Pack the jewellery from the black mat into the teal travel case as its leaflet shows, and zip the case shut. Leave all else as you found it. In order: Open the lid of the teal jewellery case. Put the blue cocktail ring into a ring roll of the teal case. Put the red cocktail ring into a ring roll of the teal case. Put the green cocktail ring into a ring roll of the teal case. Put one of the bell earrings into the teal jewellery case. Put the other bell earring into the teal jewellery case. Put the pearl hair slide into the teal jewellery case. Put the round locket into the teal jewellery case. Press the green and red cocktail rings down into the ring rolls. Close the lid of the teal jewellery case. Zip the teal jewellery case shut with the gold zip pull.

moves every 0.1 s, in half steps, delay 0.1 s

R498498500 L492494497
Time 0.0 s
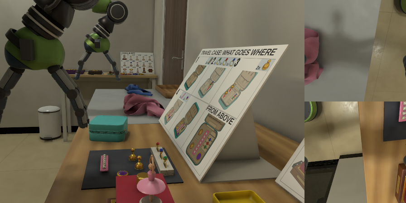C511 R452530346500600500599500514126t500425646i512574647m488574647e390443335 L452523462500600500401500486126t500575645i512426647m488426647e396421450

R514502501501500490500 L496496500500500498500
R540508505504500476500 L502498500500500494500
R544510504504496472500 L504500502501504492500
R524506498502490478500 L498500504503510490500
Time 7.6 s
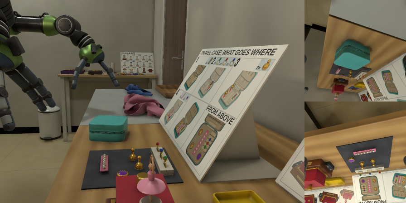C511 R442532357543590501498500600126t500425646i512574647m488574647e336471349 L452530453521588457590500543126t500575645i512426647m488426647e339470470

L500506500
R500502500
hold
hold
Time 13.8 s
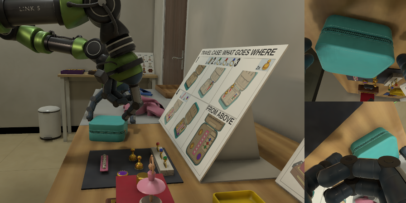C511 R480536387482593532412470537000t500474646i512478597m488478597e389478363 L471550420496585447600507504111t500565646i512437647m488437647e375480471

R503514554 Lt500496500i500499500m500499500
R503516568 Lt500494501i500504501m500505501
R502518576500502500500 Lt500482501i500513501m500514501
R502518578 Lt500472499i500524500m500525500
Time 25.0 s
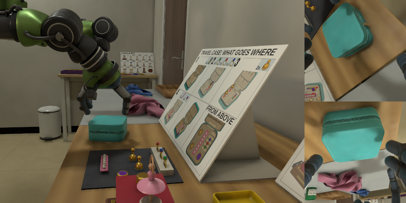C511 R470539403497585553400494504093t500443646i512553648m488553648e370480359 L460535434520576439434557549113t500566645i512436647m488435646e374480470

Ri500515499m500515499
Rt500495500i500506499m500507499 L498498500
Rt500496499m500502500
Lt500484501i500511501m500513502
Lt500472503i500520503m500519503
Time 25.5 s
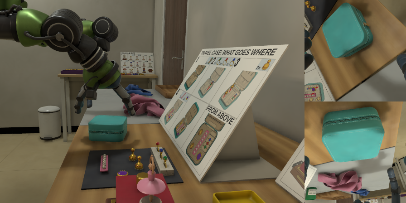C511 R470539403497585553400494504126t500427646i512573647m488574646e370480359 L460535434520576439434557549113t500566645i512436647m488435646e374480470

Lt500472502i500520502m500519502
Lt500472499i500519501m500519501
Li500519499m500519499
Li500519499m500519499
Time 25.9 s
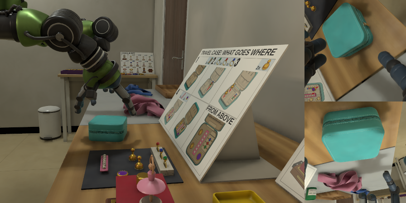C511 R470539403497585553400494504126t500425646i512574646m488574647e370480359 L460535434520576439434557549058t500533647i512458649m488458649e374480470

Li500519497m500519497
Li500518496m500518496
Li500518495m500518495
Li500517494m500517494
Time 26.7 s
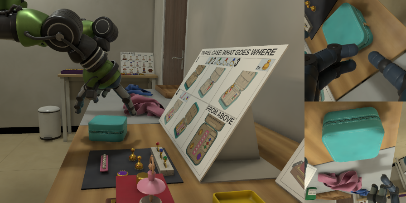C511 R470539403497585553400494504126t500425646i512574646m488574647e370480359 L460535434520576439434557549011t500526646i512498639m488497639e374480470

R498500500t500504500i500495500m500496500 Li500514489m500514489
R497512504t500505500m500495500 Li500513489m500513489
R495526509t500505500i500495500 Li500511489m500512488
R496542515t500504500i500495500m500496500 Li500507491m500508490
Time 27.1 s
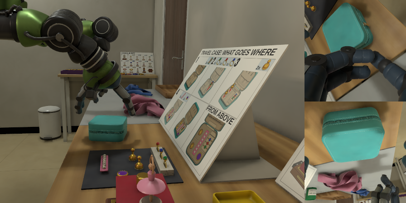C511 R470539403497585553400494504125t500428646i512570647m488570647e370480360 L460535434520576439434557549000t500526646i512514627m488514627e374480470

R496550519t500504500m500496500 Li500504492m500505491
R498546516t500506501i500495501m500495501 Li500502493m500502493
R497532510t500502500i500499500m500498500 Li500501494m500501494
R499516504t500507502i500494501m500495501 Li500501494m500501494
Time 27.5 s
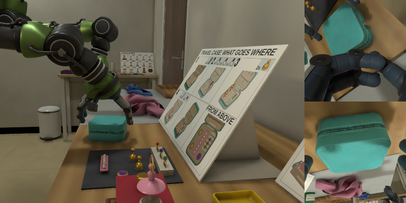C511 R470548406496585553400494503113t500434646i512564647m488565647e372480360 L460535434520576439434557549000t500526646i512522616m488522614e374480470

Rt500499499i500501499m500500499 Li500501494m500501494
Rt500505501i500496501m500497501 Li500501494m500500494
Rt500497498i500503499m500502499 Li500500494m500500494
Rt500498499 Li500500494m500500494
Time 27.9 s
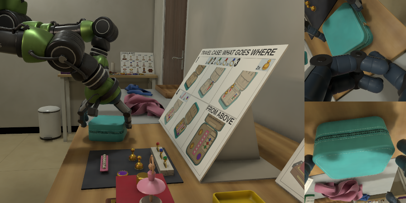C511 R470549406497585553400494503108t500437646i512562647m488563647e372480360 L460535434520576439434557549000t500526646i512523609m488523607e374480470

Li500500494m500500494
Rt500507500i500492500m500493500 L497500492i500500494m500499494
Rt500512500i500488500m500488500 L498504482i500499494m500499494
Rt500512500i500488500 L495510462502500498500i500499495
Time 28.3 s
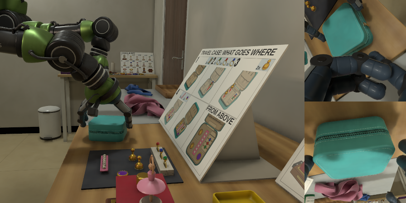C511 R470549406497585553400494504105t500438646i512560647m488561647e372480360 L460535433520576439434557549000t500526646i512523602m488522600e374480470

Rt500502500i500498500m500499500 L492516439504500497500
Rt500511501i500491501m500494501 L489520421506502497500
Rt500523500i500483501m500485501 L488522413
Rt500530499i500477500m500479500 L489520421504502497500
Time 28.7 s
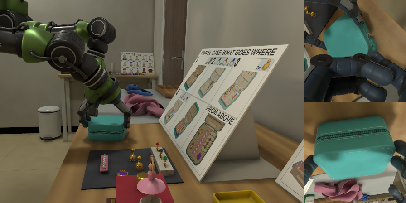C511 R470549406497585553400494504094t500444646i512556647m488555647e372480360 L458538422521578440435556551000t500526646i512522598m488522597e376480470

Rt500528499i500477500 L490516437
Rt500530497i500472499m500476499 L495510460
L495504480500500500500
hold
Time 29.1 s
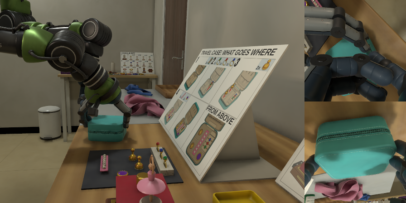C511 R470549406497585553400494504092t500446645i512556647m488554647e372480360 L457540413521578442436556552000t500526646i512522598m488522597e378480470

hold
hold
L500508498498500500500
L501520494496498501500
L503534492496498503500
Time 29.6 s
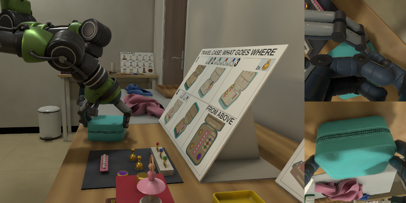C511 R470549406496585553400494504091t500446645i512556647m488554647e372480360 L457541412521578441435556552000t500526646i512522598m488522597e378480470

L505542491496498503500
L509540495
L512532500502500498500
L510518513508502497500
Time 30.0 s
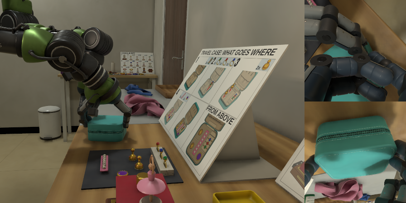C511 R470549406496585553400494504091t500446645i512556647m488554647e372480360 L458547410520577440434556550000t500526646i512522598m488522597e380480469

L507508523513502494500
L504502530519504493500t500499499
L501500534523506491500t500500499
L501500534527512488500
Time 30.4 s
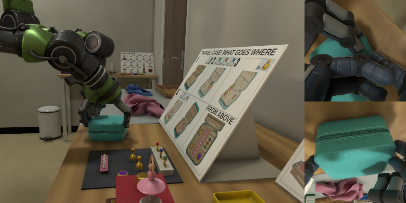C511 R470549406497585553400494504091t500446645i512555647m488553647e372480360 L460550413522580444436555554000t500526646i512522598m488522597e381480468

L502500532529518488500t500499500
L508500527533528488500t500499500
L513500520533534488500
Rt500530498i500473499m500479499 L518500512531540490500
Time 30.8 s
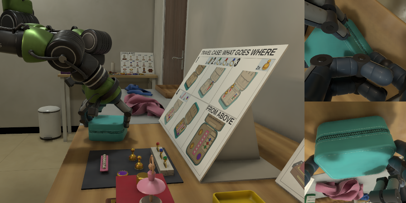C511 R470549406497585553400494504091t500446645i512555647m488553647e372480360 L460551419522587456446549568000t500527645i512522598m488522597e381480468

L521500507529544492500
L524500501527548492500
L526500497523550493500
Rt500529499i500475499m500481500 L525500493521552493500
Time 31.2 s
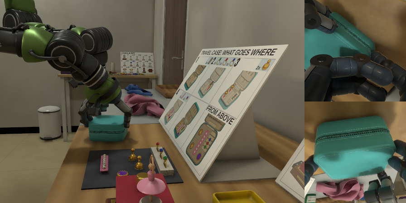C511 R470549406497585553400494504091t500445645i512555647m488552647e372480360 L464551421516593468471536589000t500528646i512522598m488522597e386479465

L527500492517552494500
L527500494516552496500
L528500496514552498500
L528498496510554499500t500498500
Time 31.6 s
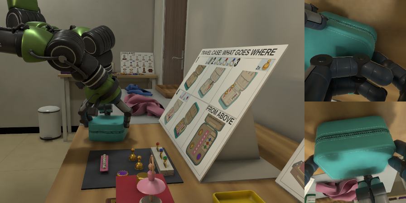C511 R470549406497585553400494504091t500445645i512555647m488552647e372480360 L468552420510596473497528596000t500529646i512522598m488522597e390479463

L528498498506554501500
L528498500502554502500
L528498500500554502500
L524498501500556502500
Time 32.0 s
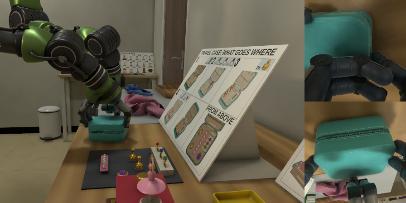C511 R470549406497585553400494504091t500445645i512555647m488552647e372480360 L473552420500597475531523592000t500529646i512522598m488522597e394478460

L520498499498554500500
L518496498496554499500
L513496494494554499500
L511496492492554497500
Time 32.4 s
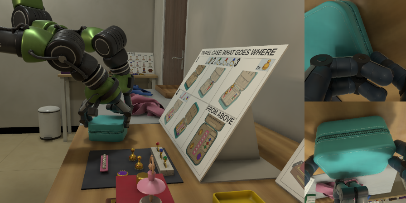C511 R470549406497585553400494504091t500445645i512555647m488552647e372480360 L476552420491597476558525577000t500529646i512522598m488522597e396478460

L507498489490554497500
L504498487489550495500
L502498484487546496500
R499500504500498500500 L498498486490534497500
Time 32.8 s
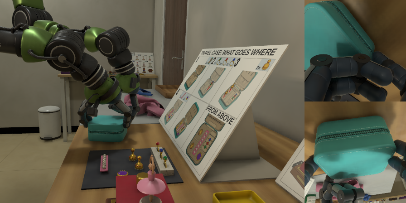C511 R470549406497585553400494504091t500445645i512555647m488553647e372480360 L478552419485596475577527557000t500531646i512522598m488522597e396478461

L497498490492524499500t500497499
hold
L497498496
L504498499500500500500
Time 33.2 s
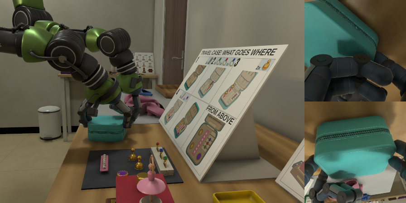C511 R470549406496585553400493504091t500445645i512555647m488553647e372480360 L478551417482595473586529542000t500531646i512522598m488522597e396478461

L512496500500496500500
L512496500
hold
hold
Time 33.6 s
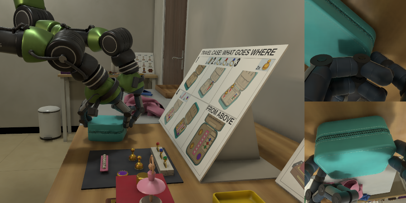C511 R470549406496585553400493504091t500445645i512555647m488553647e372480360 L480551417482595473586529543000t500528645i512522598m488522597e398477460

L498498502
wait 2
Rt500515501i500487501m500490501 L498488500
Rt500499500i500500501m500500501 L502474502
Rt500498500i500502500m500501500 L511456511
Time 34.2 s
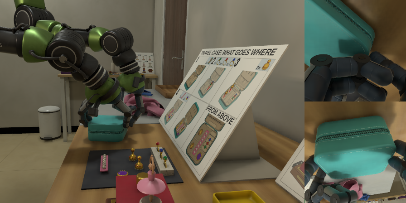C511 R470549406496585553400493503092t500445645i512555647m488553647e372480360 L480550417482595473585529543000t500528645i512522598m488522597e398477460

Rt500497500i500502500m500502500 L523444523502504500500
Rt500497500i500503500m500503500 L540444545500510498500
R498498500t500492500i500507500m500508500 L557452565499516496500
R498488498t500491501i500509500m500512500 L572464585499520494500
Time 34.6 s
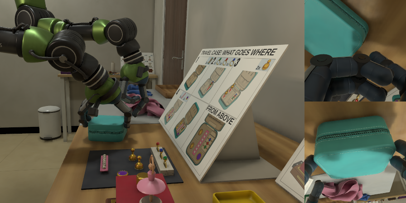C511 R470549406496585553400493503099t500441645i512558647m488556647e372480360 L485541422482595474587528540000t500528645i512522598m488522597e400477461

R497476494t500493501i500505500m500508500 L579472596499524494500
R494458489500502500500t500498501 L579478596499524494500
R490448485500508500500 L574480589499522492500
R486448488502518498500t500501500 L558484571499518494500
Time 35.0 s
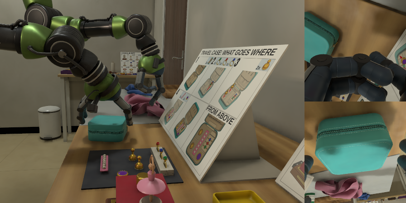C511 R470545405497585553400494504114t500433646i512565647m488565647e370480359 L499537438481595475593526528000t500528645i512522598m488522597e409474464

R481456492503528496500 L539488549501512494500
R478470499507540493500 L520494528502508498500
R474482505509550491500
R473492510509556491500
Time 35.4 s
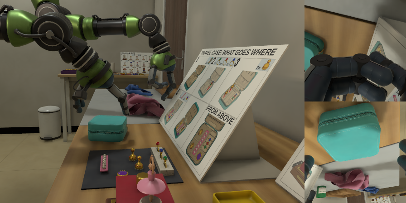C511 R467538404506584554402495519113t500434646i512565647m488565647e363480358 L506535446482595476595523521000t500528645i512522598m488522597e413473465

R472494514509556491500 L498498500
R472494516509556491500
R474494516509556491500
R476494513509558491500
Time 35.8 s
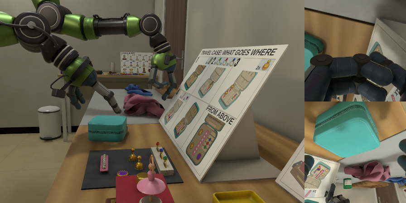C511 R462537406531580551415498553113t500434646i512565647m488565647e352478351 L506535446482596477595523521000t500528645i512522598m488522597e414473465

R478492513511558489500
R476492513511558489500
R476492515509558489500
R476492515509558491500
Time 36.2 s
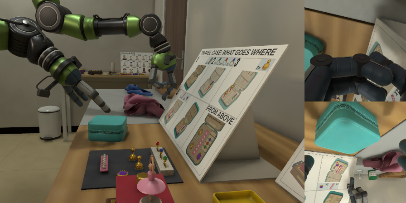C511 R459536408551575541438499578113t500434646i512565647m488565647e354477346 L506535446482596477595523521000t500528645i512522598m488522597e414473465

R476494515509558491500
R476494515509558491500
R474494516509558491500
R474494516509558491500
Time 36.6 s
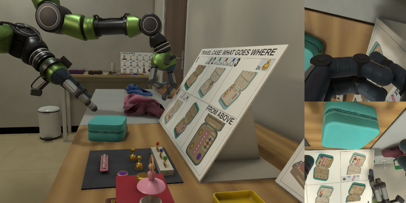C511 R455535411567570524468498595113t500434646i512565647m488565647e361479348 L506535446482596477595523521000t500528645i512522598m488522597e414473465

R476498517507556493500
R482504515507550493500
R490514513505542495500
R501528508506530497500
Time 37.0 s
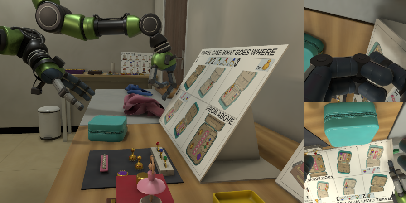C511 R452535413576565504500494600113t500434646i512565647m488565647e368480356 L506535446482596477595523521000t500528645i512522598m488522597e414473465

R509536505504520499500
R512536500
R510528499500504500500
R506516499
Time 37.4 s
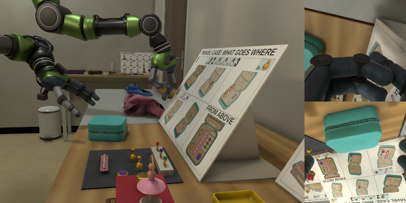C511 R454541413577564497511492599113t500434646i512565647m488565647e371480361 L506535446482596477595523521000t500528645i512522598m488522597e414473465

R502506500
hold
hold
R510508499
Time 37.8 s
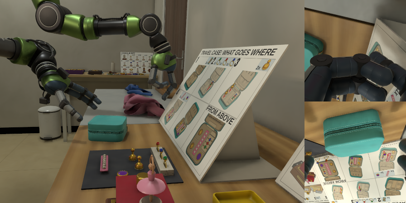C511 R454542413577564496511492599113t500434646i512565647m488565647e371480362 L506535446482596477595523521000t500528645i512522598m488522597e414473465

R522518499500502500500
R534528499500504500500
R540534499
R538530499
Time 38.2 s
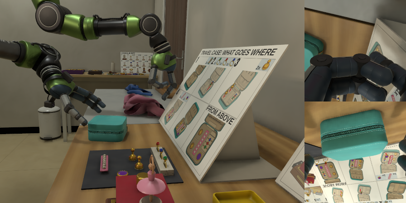C511 R459546413576564495513492599113t500434646i512565647m488565647e374480366 L506535446482596477595523521000t500528645i512522598m488522597e414473465

R528522498
hold
R504504497
hold
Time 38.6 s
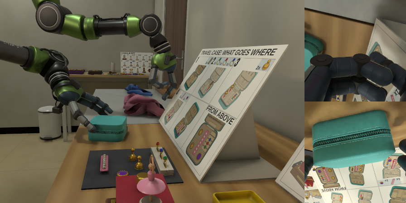C511 R463549413576564495513492599113t500434646i512565647m488565647e376479368 L506535446482596477595523521000t500528645i512522598m488522597e414473465

hold
hold
Rt500506501i500494501
Rt500507502
Rt500507501i500494501
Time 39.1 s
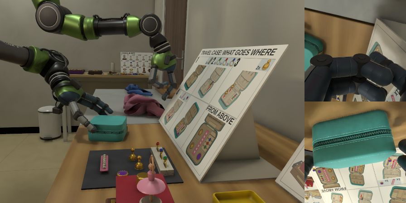C511 R463550413576564495513492599108t500438647i512561648m488565647e376479368 L506535446482596477595523521000t500528645i512522598m488522597e414473465

Rt500505501i500494501
Ri500495501
Rt500504500i500495501
hold
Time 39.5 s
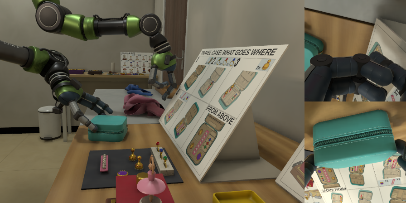C511 R463550413576564495513492599101t500442647i512556649m488565647e376479368 L506535446482596477595523521000t500528645i512522598m488522597e414473465

Ri500496500
Rt500504500
Rt500505500
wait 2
Rt500503501i500495501
